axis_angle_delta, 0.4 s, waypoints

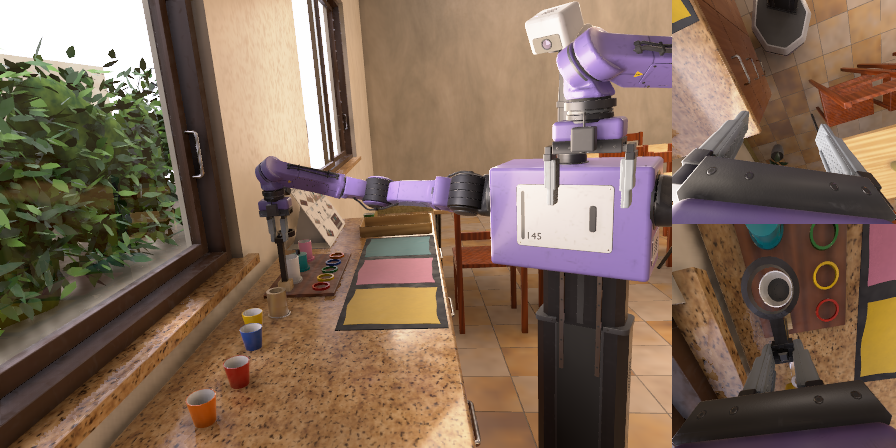R 258 -789 191, -1 -2 -100, -50 87 -1, 27. L 410 110 375, 0 0 -100, 0 100 0, 94. Base. Camera 1218 272 543, -74 -63 -23, -63 77 -10

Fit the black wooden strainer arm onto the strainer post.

right position: -0.2 -0.4 -0.2; rotation: 0.45 0.85 -0.27 0.5; gripper: 0.0
left position: 0.0 -0.3 -0.1; rotation: 0.93 0.38 0.04 0.2
base: 0.0 0.0 -0.1
